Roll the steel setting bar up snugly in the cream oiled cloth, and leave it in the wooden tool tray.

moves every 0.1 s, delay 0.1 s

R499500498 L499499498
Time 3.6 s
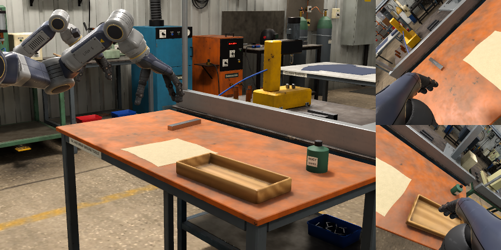C513 R484561593500600500587500549096t515488623i521606624m504606625r487607622l472604602e407547612 L419560703500600500413500451096t515512623i521394624m504394625r487393622l472396602e335555706

hold
R500499499 L500499499i501500500r500511501l500502501
R500499499 Li502500500m501500500r500542494l502524507
Li502500500m502500500r502564467l506554496
Lr503552448l507561468
Lr502522455l504538454
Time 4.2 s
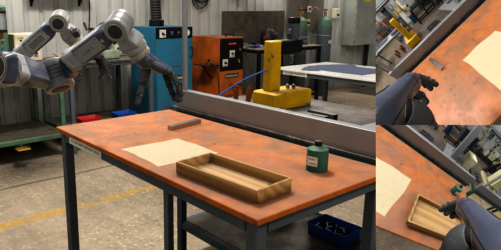C513 R484561593500600499587500549096t515488623i521606624m504606625r487607622l472604602e407546612 L419560703500600500413500451096t515512623i523395624m505394625r488437614l474422609e335555706

Lr501503476l502512463
Ll500500483
Lr500500498l501500495
Lr500500498
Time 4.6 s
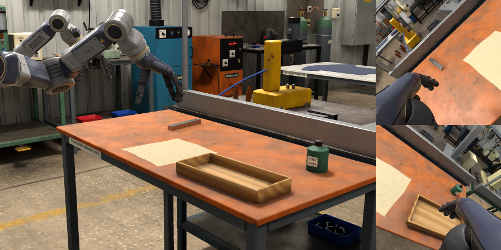C513 R484560593500600500587500549096t515488623i521606624m504606625r487607622l472604602e407546612 L419560703500600500413500451096t515512623i523394624m506394625r490460568l478461562e335555706

Ri501500500r500489501l500498501 Ll500499499
Ri502500500m501500500r500458494l502476507
Rm502500500r502436467l506446496
Rm502500500r503449447l507439468
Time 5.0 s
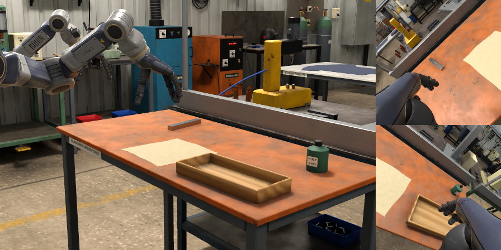C513 R484560593500600500587500549096t515488623i522605624m504606625r487578620l473590608e407546612 L419560703500600500413500451096t515512623i523394624m506394625r490460566l478461560e335555706

Ri501500500r502476456l504462454
Rl502488463
Rl500500483
Rr500501495l501500494
